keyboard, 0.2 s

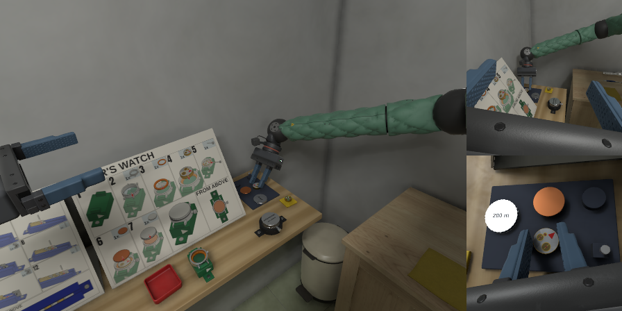R 26 562 743, -48 74 -47, -70 0 71, 31. L -261 176 339, 72 7 69, 66 20 -72, 110. Camera 588, -5 51 86, 99 11 0

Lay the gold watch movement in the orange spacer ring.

R> r13 w1 x5
